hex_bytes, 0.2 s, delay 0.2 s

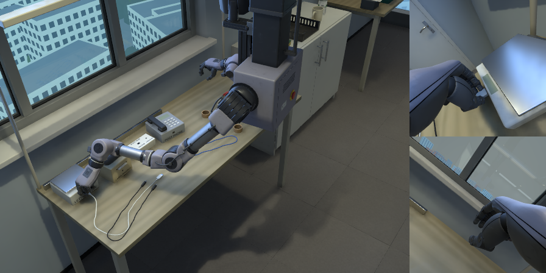R -45 1142 1978, -42 87 26, -74 -50 45, 28, tips 15 25 124, 22 68 126, 5 68 125, -11 40 66, -27 38 60. L -568 1293 1274, -6 100 1, 64 3 76, 11, tips 14 -32 124, 21 -58 125, 5 -58 125, -12 -43 56, -28 -40 51. Base. Camera 1339, -3 62 78, 100 4 0

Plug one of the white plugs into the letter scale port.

800800800800800800B4880080080080080080080080080080080080080080080080E8027FA800800800FEC80D7F47FE800800800800800800800800800800800800800800800
